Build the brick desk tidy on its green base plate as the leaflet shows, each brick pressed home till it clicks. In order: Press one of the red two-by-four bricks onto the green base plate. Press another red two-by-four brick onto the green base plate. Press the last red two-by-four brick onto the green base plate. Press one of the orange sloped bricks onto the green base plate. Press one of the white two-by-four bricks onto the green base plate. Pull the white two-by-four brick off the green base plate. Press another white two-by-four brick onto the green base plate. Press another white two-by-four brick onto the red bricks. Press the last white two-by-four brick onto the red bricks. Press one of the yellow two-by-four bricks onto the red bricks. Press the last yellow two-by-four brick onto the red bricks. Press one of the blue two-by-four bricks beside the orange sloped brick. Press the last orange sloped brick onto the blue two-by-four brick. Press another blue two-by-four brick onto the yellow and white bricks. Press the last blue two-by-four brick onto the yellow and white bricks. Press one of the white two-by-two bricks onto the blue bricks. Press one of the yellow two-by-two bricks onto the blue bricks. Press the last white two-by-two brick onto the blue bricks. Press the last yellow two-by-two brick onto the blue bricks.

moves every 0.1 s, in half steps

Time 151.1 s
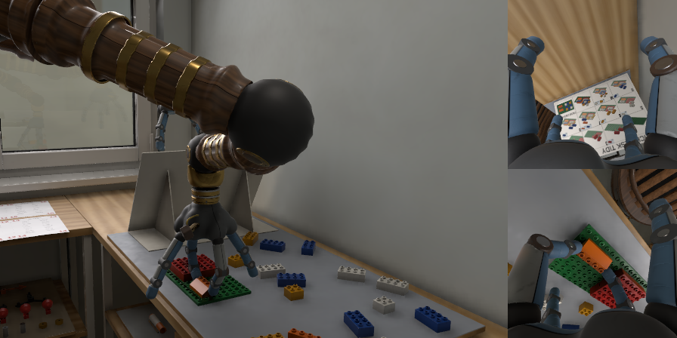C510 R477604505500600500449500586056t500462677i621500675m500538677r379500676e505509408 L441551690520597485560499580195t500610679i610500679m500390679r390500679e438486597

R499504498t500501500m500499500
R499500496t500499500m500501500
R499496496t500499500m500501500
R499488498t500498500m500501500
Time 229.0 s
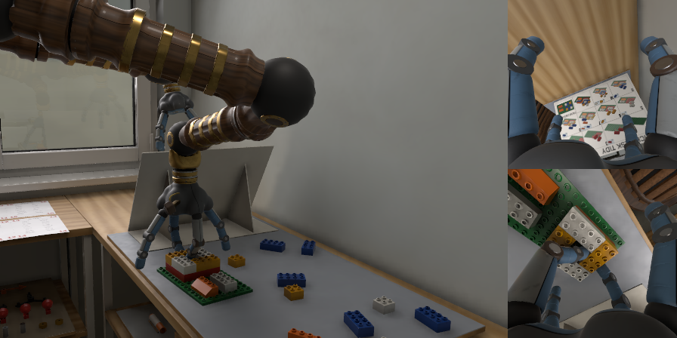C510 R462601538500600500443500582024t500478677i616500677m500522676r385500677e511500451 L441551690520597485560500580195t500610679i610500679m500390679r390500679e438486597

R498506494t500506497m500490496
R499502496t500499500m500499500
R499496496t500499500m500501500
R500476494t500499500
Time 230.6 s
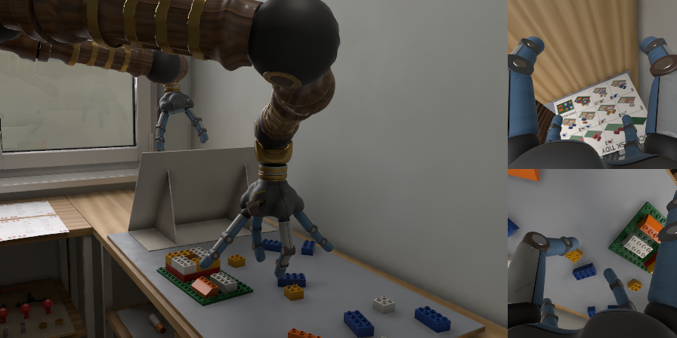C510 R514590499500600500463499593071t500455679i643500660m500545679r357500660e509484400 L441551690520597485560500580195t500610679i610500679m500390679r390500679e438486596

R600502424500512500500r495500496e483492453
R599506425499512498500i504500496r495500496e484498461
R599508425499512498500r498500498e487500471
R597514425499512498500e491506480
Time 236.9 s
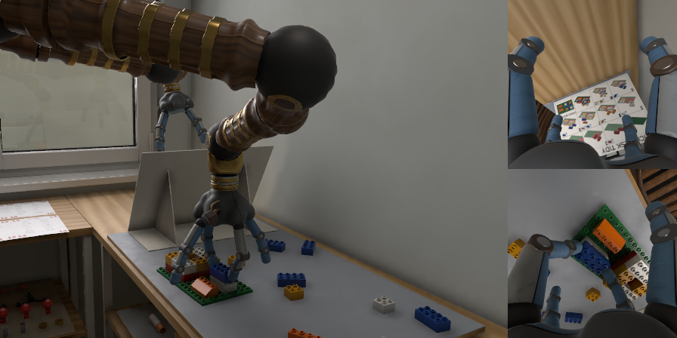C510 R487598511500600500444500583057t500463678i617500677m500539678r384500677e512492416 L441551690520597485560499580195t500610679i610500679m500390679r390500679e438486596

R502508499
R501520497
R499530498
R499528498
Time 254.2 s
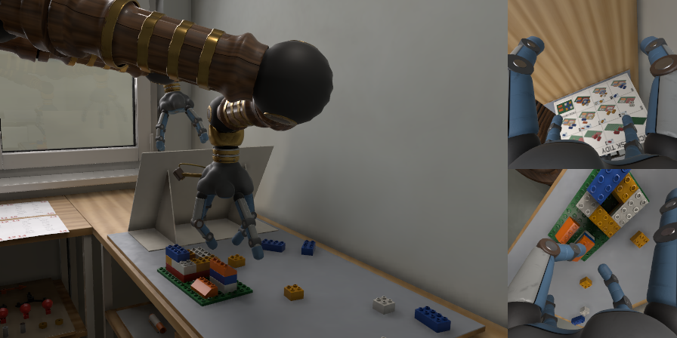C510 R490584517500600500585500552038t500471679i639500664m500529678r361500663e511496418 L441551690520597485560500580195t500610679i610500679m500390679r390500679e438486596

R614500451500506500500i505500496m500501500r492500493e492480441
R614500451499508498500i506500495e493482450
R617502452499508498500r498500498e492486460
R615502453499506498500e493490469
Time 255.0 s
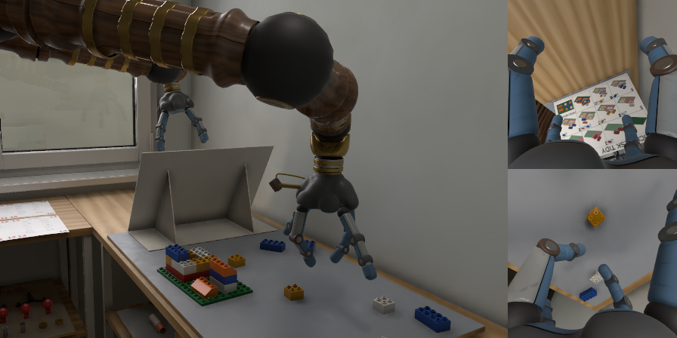C510 R542586495499600500590501544040t500471679i644500660m500530678r354500657e508490400 L441551690520597486560499580195t500610679i610500679m500390679r390500679e438486596

R613508454501506497500e503502508
R615510453499506498500e504508518
R613514454499506498500e509510531
R611518454499506496500e509512537
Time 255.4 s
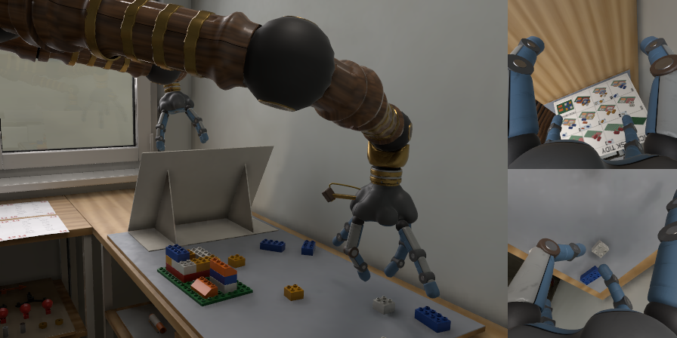C510 R568589484499600500592501540040t500471679i644500660m500530678r354500657e508491402 L441551690520597486560499580195t500610679i610500679m500390679r390500679e438486596

R607526456499506496500e511518549
R600534458499506498500e511524560
R575538471
R545538482499504496500
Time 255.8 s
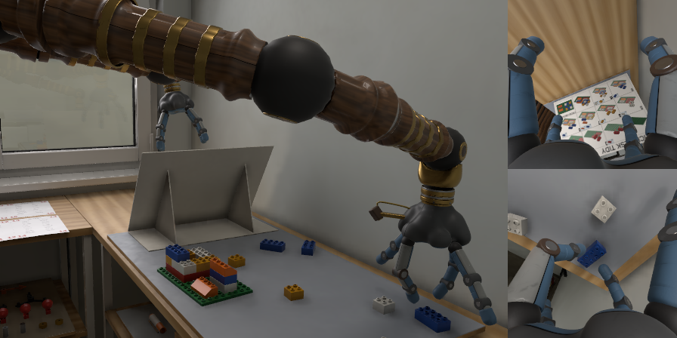C510 R588597476498600500593502537040t500471679i644500660m500530678r354500657e510495412 L441551690520597486560499580195t500610679i610500679m500390679r390500679e438486596

R516524492
R500508500
hold
R496498501
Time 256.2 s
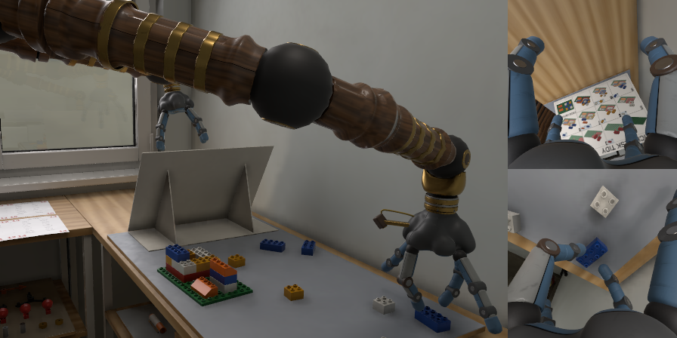C510 R590599476500600500593501536040t500471679i644500660m500530678r354500657e510497414 L441551690520597486560499580195t500610679i610500679m500390679r390500679e438486596

hold
hold
R496498501
R497496503
R496496501
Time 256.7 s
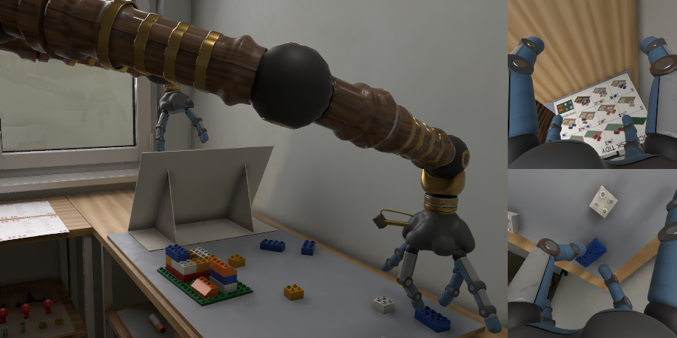C510 R590599476500600500593500536040t500471679i644500660m500530678r354500657e510497414 L441551690520597486560499580195t500610679i610500679m500390679r390500679e438486596

hold
hold
hold
R496518501
R496536501
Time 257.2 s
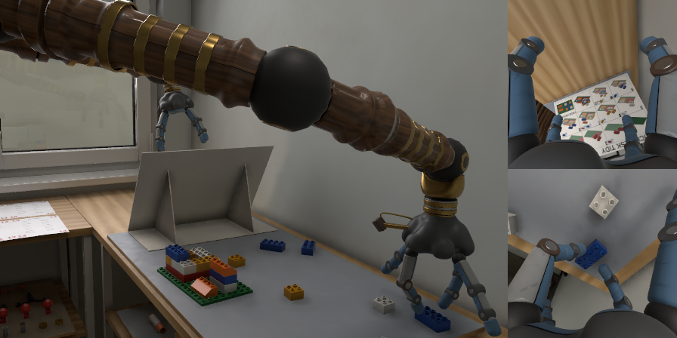C510 R589602476500600500593500536040t500471679i644500660m500530678r354500657e510498415 L441551690520597486560499580195t500610679i610500679m500390679r390500679e438486596

R496532501
R496516501t500503500i502500498m500498500
Rt500505500m500492500
Rt500505500m500496500
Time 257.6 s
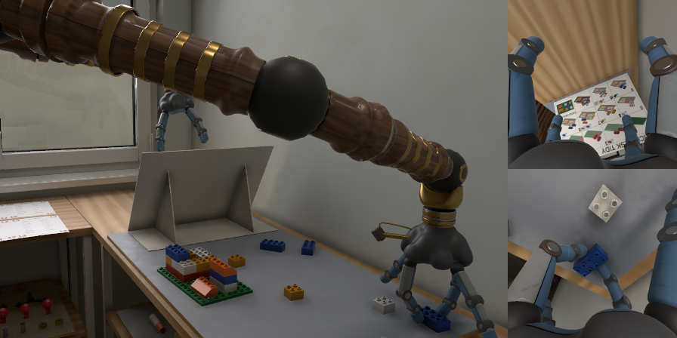C510 R589606476500600500593500536032t500474679i643500661m500526679r354500657e509501417 L441551690520597486560499580195t500610679i610500679m500390679r390500679e438486596

R497494499t500505500i503500497m500495500
R497492499t500501500m500499500
R496472501t500510494i502500498m500484492r503500503e503484503
R487450505502498499500t500519488i498500501m500470482r505500505e507470489
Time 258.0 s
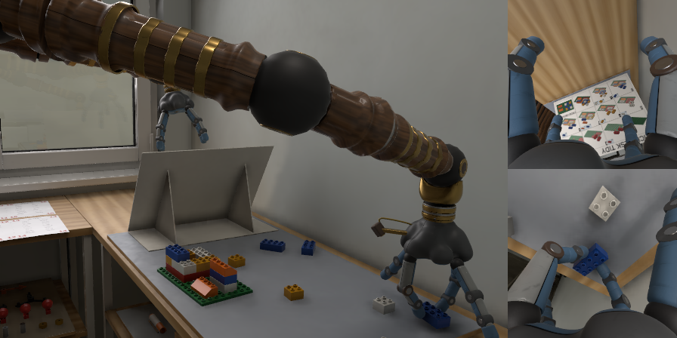C510 R589602476500600500593500536026t500477678i641500662m500523678r356500659e510500415 L441551690520597485560500580195t500610679i610500679m500390679r390500679e438486596

R460430518t500524485i495500504m500465476r508500506
R431426533500496500500t500524485i493500505m500464475r508500506
R408436545500494500500t500524485i495500504m500464475r508500506
R393450553501494502500i497500502r508500505e498478477
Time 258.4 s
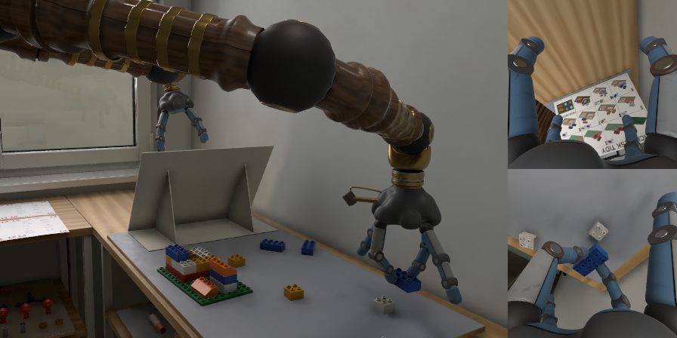C510 R573588484501600500592499539025t500478677i630500671m500523678r365500666e509492405 L441551690520597485560500580195t500610679i610500679m500390679r390500679e438486596

R386464555499494503500r508500505e500482489
R385472558499494503500i500500499r508500505e502488499
R383480559501492502500i501500499r508500505e502498506
R383486559501492502500r508500505e503504516
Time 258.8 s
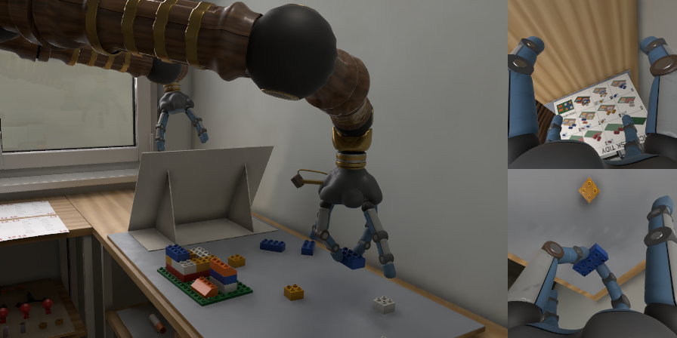C510 R548582497502600500590498544025t500478677i625500674m500523678r375500672e509488402 L441551690520597485560500580195t500610679i610500679m500390679r390500679e438486596

R383490559501494504500r509500504e507506525
R383492559501494504500r508500504e509506533
R383496559499492503500e510510541
R383496559499492503500e511512549
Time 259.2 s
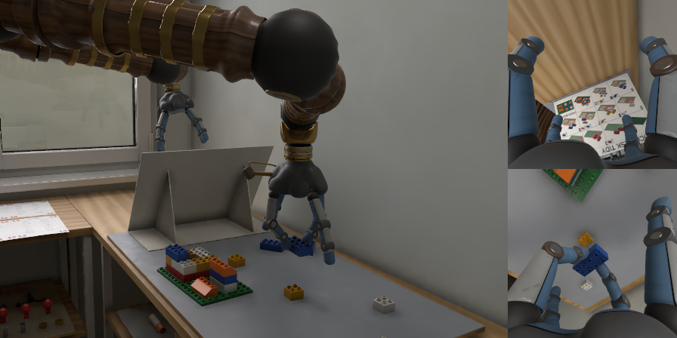C510 R523581510501600500588499548025t500478677i624500674m500523678r384500677e510488407 L441551690520597486560499580195t500610679i610500679m500390679r390500679e438486596

R383498559501494502500e510516552
R383500559501494502500e509520561
R382502557501492502500e508522569
R384504556500492500500e506524572
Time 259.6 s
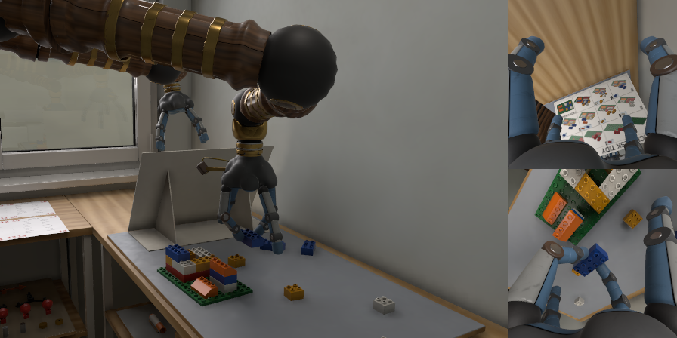C510 R497581523501600500585499553025t500478677i624500674m500523678r384500677e512491419 L441551690520597486560499580195t500610679i610500679m500390679r390500679e438486596

R386510555500494500500e503528582
R393514553501494502500e499528581
R417524540
R447530525501498502500
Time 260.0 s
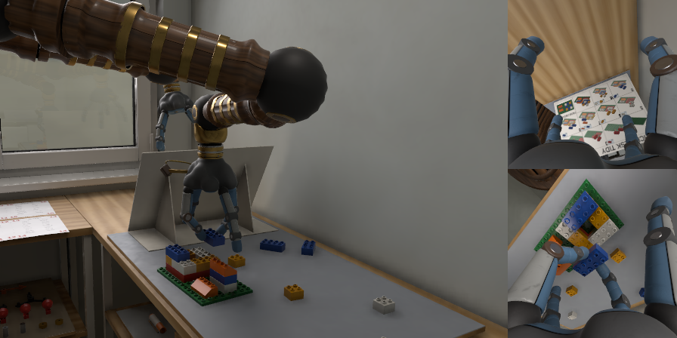C510 R477586533500600500583500556025t500478677i624500674m500523678r384500677e512497436 L441551690520597485560500580195t500610679i610500679m500390679r390500679e438486596

R474522509501498502500
hold
hold
hold
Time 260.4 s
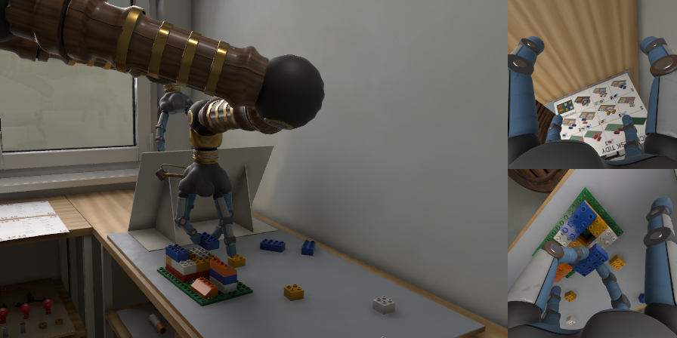C510 R475588534500600500583500556025t500478677i624500674m500523678r384500677e512500438 L441551690520597485560500580195t500610679i610500679m500390679r390500679e438486596

hold
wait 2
R501500496
hold
hold
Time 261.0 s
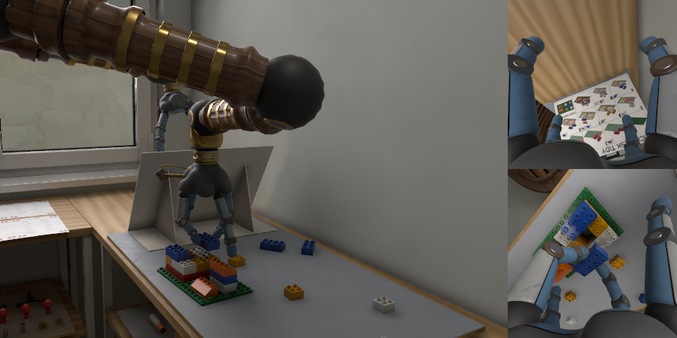C510 R475588534500600500583500556025t500478677i624500674m500523678r384500677e512500438 L441551690520597485560500580195t500610679i610500679m500390679r390500679e438486596

hold
R496510501
R494522502
R496524501500502500500
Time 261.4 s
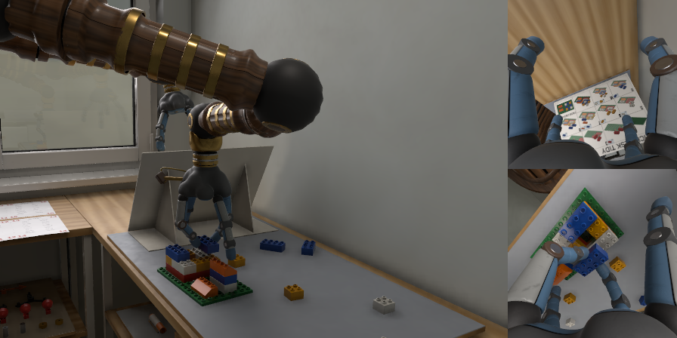C510 R474591534500600500583500556025t500478677i624500674m500523678r384500677e511502438 L441551690520597485560500580195t500610679i610500679m500390679r390500679e438486596

R501522497
R505514496
R505506496
R500500500502500499500e502494506
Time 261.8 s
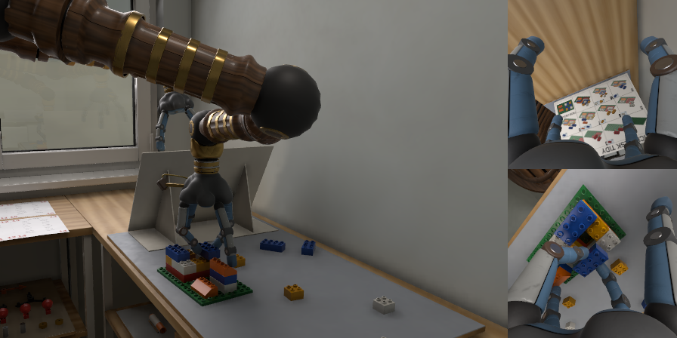C510 R475594534500600500583500556025t500478677i624500674m500522677r384500677e511504438 L441551690520597485560500580195t500610679i610500679m500390679r390500679e438486596

R497498503e503492508
R496502499e499500504
R496508495e497508499
R498518494
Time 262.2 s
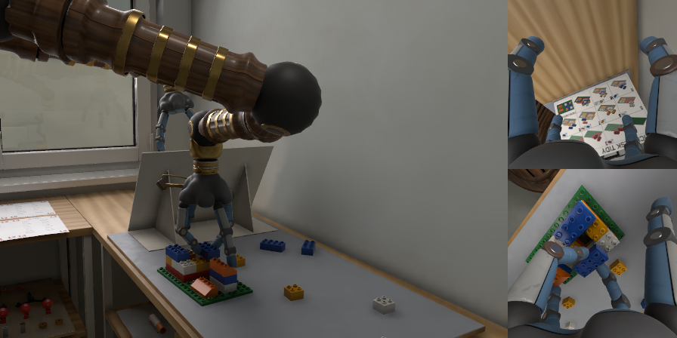C510 R475594534500600500583500556024t500478677i624500674m500523677r384501677e511503439 L441551690520597485560500580195t500610679i610500679m500390679r390500679e438486596

R499526496
R499526496
hold
hold
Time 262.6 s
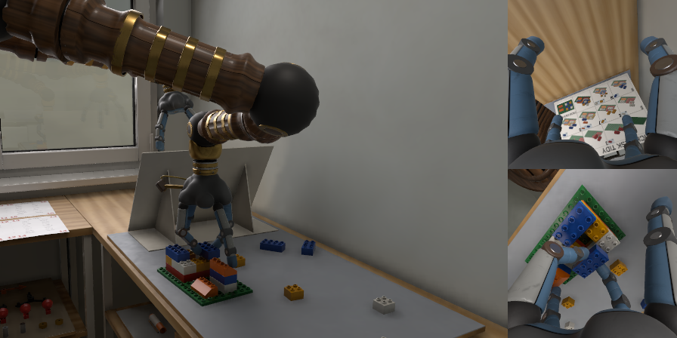C510 R475595534501600500583499556024t500479677i624500674m500523677r383501677e511503439 L441551690520597485560499580195t500610679i610500679m500390679r390500679e438486597

hold
R501516496t500518490i504500498m500472484
R498506494t500506497i501500499m500490496r501500500
R498502494t500500499i499500500m500500501r500501500
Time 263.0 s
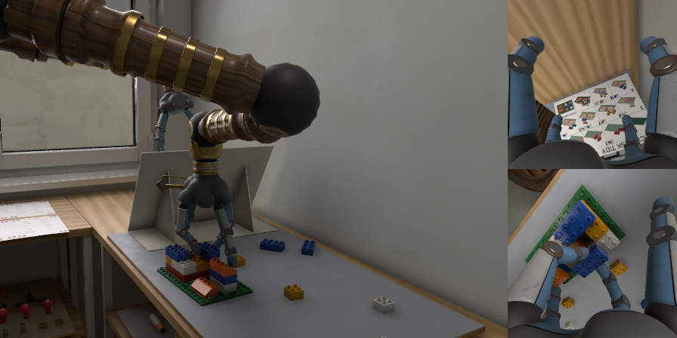C510 R475594534500600500583500556025t500478677i625500673m500523677r384501677e511503439 L441551690520597485560500580195t500610679i610500679m500390679r390500679e438486597

R499496496t500499500i499500501m500501500r499500500
R499488496500500500500t500499500i496500502m500501500
R499478496t500499500m500501499
R499472496t500498499i501500500m500501499r497500498
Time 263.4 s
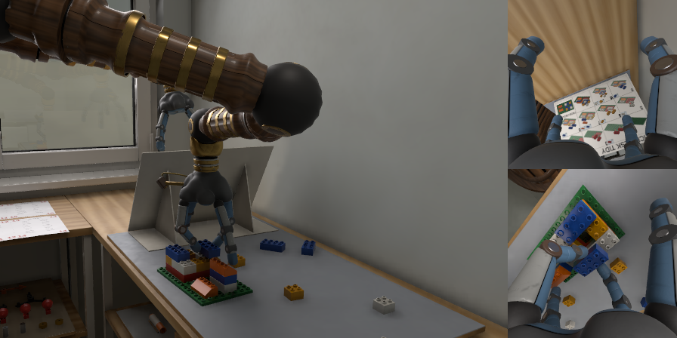C510 R475592534500600500583500556030t500475677i621500675m500525678r382501677e511502438 L441551690520597485560500580195t500610679i610500679m500390679r390500679e438486596

R500474494t500501500i522500485m500496499r472499481
R502482493t500512495i519500487m500481491r478499486
R504492492t500522488i510500493m500469481r491499495
R504498492t500524485i498500501m500467477r508500505
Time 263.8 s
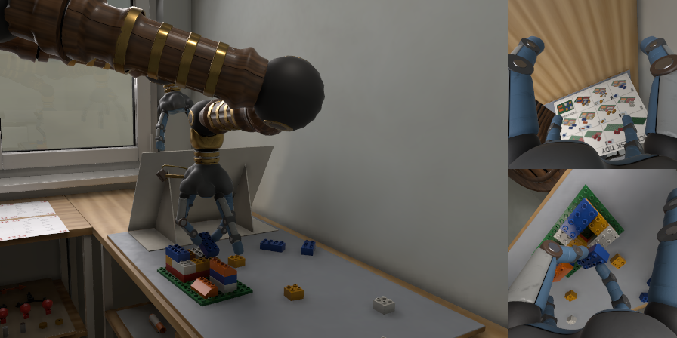C510 R476588533500600500583500556025t500477677i639500664m500522676r361500664e512500437 L441551690520597485560500580195t500610679i610500679m500390679r390500679e438486596

Rt500524485i493500505m500468478r508500506
R499502498i493500505m500468479r508500505
R497504499t500521487i492500505m500471481r508500505e500498506
R497504499t500516492i492500505m500478488r508500505
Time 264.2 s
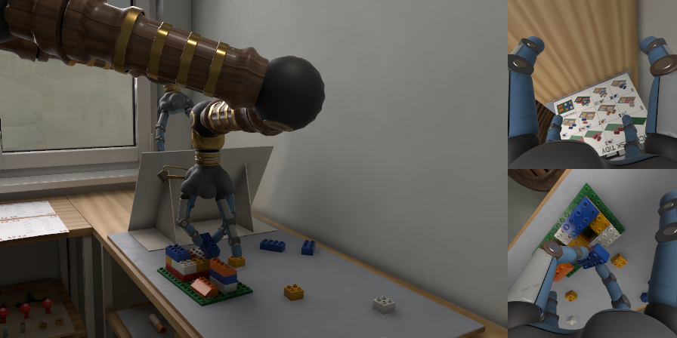C510 R476589533500600500583500556024t500477677i631500670m500521676r372500671e512500436 L441551690520597485560500580195t500610679i610500679m500390679r390500679e438486596

R499504498t500510495i492500505m500486493r509500505
R499510498t500509496i492500504m500487494r508500504
R499518498r505500502
R499524498t500510495r503500501
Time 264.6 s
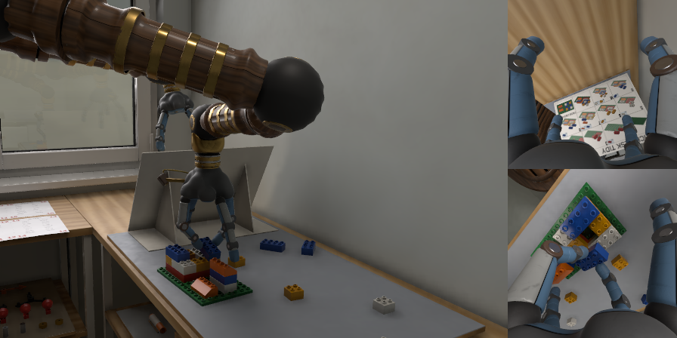C510 R476591533500600500583500556024t500478677i621500675m500521676r382500676e511501437 L441551690520597485560500580195t500610679i610500679m500390679r390500679e438486596

R499524498t500510494i496500502m500486493r503500501
R499518496t500511494i496500502m500484491
Rt500512494m500479488
Rt500514493m500474485
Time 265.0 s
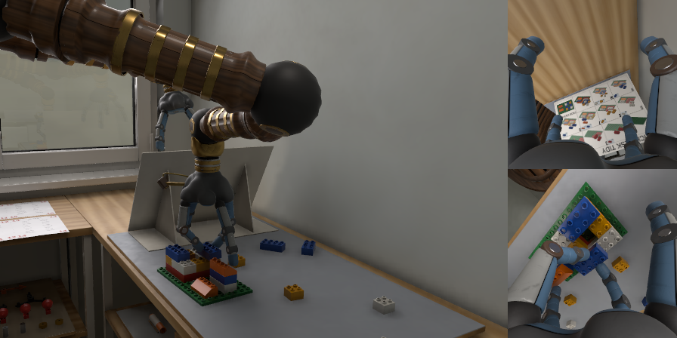C510 R476593533500600500583500556023t500480675i617500677m500522676r385500677e511502436 L441551690520597485560499580195t500610679i610500679m500390679r390500679e438486596

Rt500516491m500471482
R499514496t500520488m500467477
R499508496m500467478
R499500498i499500500
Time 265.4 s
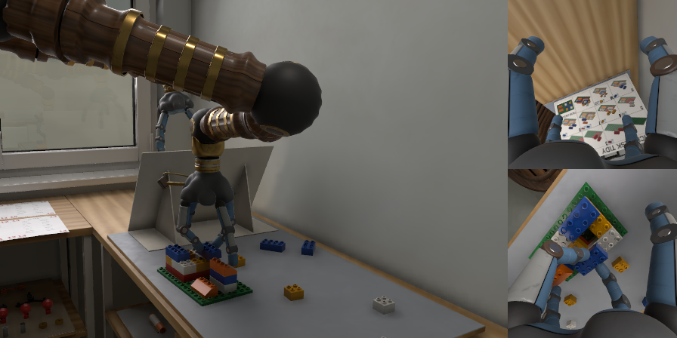C510 R476593533500600500583500556022t500480675i616500677m500522676r385500677e511503436 L441551690520597485560500580195t500610679i610500679m500390679r390500679e438486597

R499494498
R499490498
R498490501
R495494504500498500500m500475482e502492512
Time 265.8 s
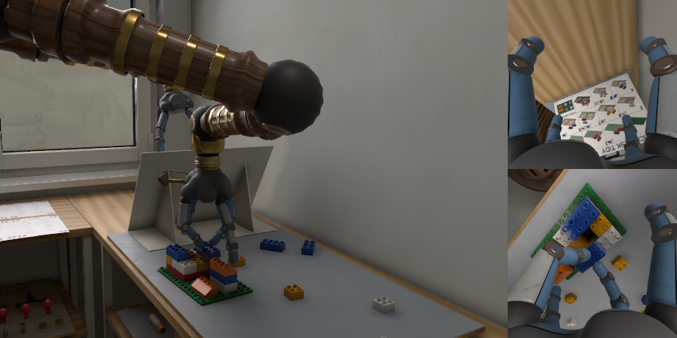C510 R476591533500600500583500556013t500482674i615500677m500514673r385500677e511502436 L441551690520597485560500580195t500610679i610500679m500390679r390500679e438486596

R493498505500496500500
R493498505500496500500
hold
hold
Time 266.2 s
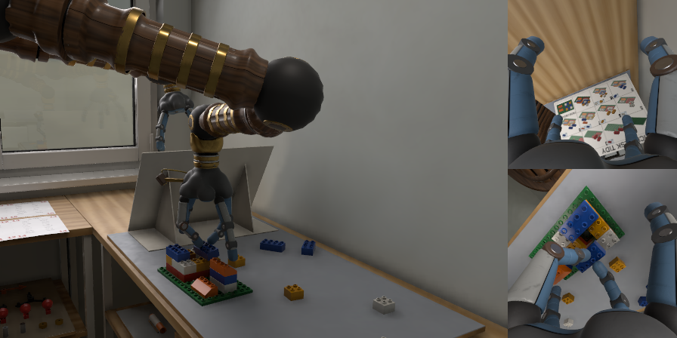C510 R475591534500600500582500558012t500482675i615500677m500514673r385500677e512501438 L441551690520597485560500580195t500610679i610500679m500390679r390500679e438486596

hold
Rt500515490i503500499m500479485r497500499
R499496498t500505497i515500492m500493495r485500492
R499496496t500493503i517500491m500509504r479500487
R499496496t500488504i521500487m500516506r476500484
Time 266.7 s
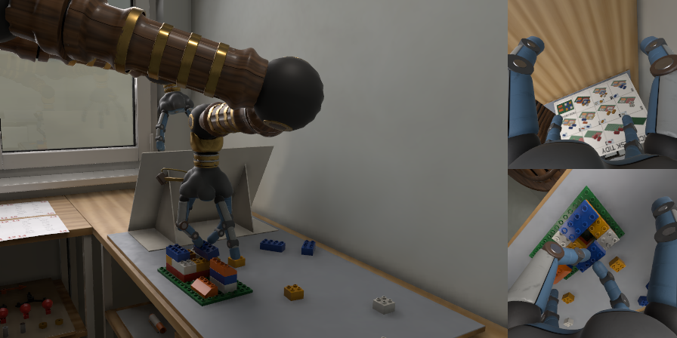C510 R475590534500600500582500558013t500482675i627500671m500514672r372500671e512501438 L441551690520597485560500580195t500610679i610500679m500390679r390500679e438486596

R499496496502502499500t500487505i517500487m500517507r482500487
R499494496t500494502i512500490m500510503
R499494496500502500500i507500494m500503501
R501494496
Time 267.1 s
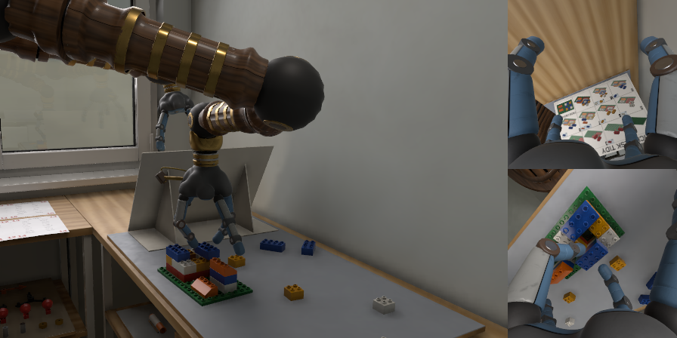C510 R475589533500600500582500557040t500470679i644500659m500530679r355500658e512500437 L441551690520597485560500580195t500610679i610500679m500390679r390500679e438486596

R501494496500502500500
R499494496
hold
hold
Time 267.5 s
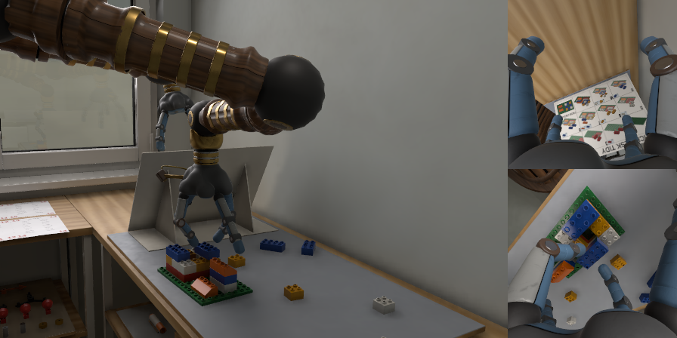C510 R475588533500600500583500556040t500470679i646500658m500530679r355500658e512500437 L441551690520597485560500580195t500610679i610500679m500390679r390500679e438486596

hold
R498512501495496498500
R498524501492492494500
R498522501494494496500
